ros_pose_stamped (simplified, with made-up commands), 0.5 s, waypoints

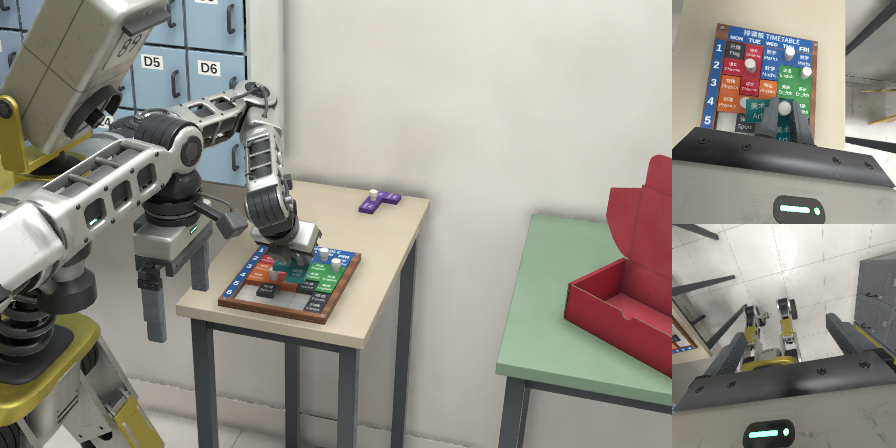R 303 -158 1110, 0 0 -100, 0 -100 0, 110. L 272 391 885, 6 64 -77, 100 -10 0, 16. Base. Camera 747 -1018 1709, -25 86 -45, 96 29 2
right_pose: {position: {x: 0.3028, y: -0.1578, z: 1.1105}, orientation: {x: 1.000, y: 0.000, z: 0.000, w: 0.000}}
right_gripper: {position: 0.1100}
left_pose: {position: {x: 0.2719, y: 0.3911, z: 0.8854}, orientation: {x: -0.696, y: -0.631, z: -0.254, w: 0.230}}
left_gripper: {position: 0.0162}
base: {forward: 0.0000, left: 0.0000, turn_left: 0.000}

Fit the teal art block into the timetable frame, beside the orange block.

right_pose: {position: {x: 0.3024, y: -0.1586, z: 1.1108}, orientation: {x: 1.000, y: 0.000, z: 0.000, w: 0.000}}
left_pose: {position: {x: 0.2807, y: 0.3687, z: 0.8574}, orientation: {x: -0.729, y: -0.592, z: -0.266, w: 0.218}}
left_gripper: {position: 0.0002}
base: {forward: 0.0005, left: -0.0001, turn_left: -0.001}
